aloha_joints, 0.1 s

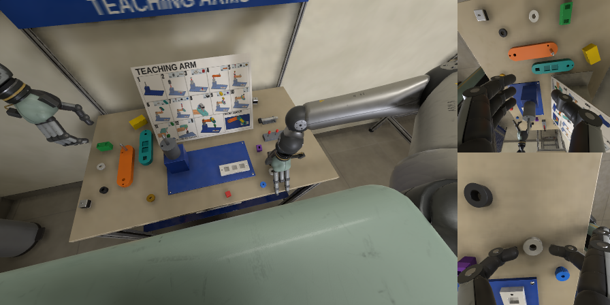R joints 90 56 -124 126 -62 -19 -26, 359 -270 832, 0 -1 -100, -100 -1 0, 45, tips 0 -32 129, 23 98 133, 0 30 131, -23 98 133. L joints 128 53 -135 88 -71 37 -71, 542 376 1072, -5 -27 -96, 98 -21 1, 59, tips 0 39 145, 23 -38 146, 0 -38 146, -23 -37 147. Torso joints 776. Base. Camera 121 -15 1487, 49 -11 -86, -22 -98 0
[2.236, 0.929, -2.361, 1.533, -1.247, 0.646, -1.241, 0.47, 0.000, 0.039, 0.145, 0.023, -0.038, 0.146, 0.000, -0.038, 0.146, -0.023, -0.037, 0.147, 1.576, 0.978, -2.157, 2.197, -1.084, -0.329, -0.446, 0.36, 0.000, -0.032, 0.129, 0.023, 0.098, 0.133, 0.000, 0.030, 0.131, -0.023, 0.098, 0.133, 0.776, 0.000, 0.000, 0.000]

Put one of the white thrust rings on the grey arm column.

[2.236, 0.929, -2.361, 1.533, -1.247, 0.646, -1.241, 0.47, 0.000, 0.039, 0.145, 0.023, -0.038, 0.146, 0.000, -0.038, 0.147, -0.023, -0.038, 0.147, 1.553, 0.972, -2.161, 2.179, -1.062, -0.345, -0.461, 0.36, 0.000, -0.033, 0.129, 0.023, 0.102, 0.129, 0.000, 0.032, 0.130, -0.023, 0.102, 0.129, 0.776, 0.000, 0.000, 0.000]
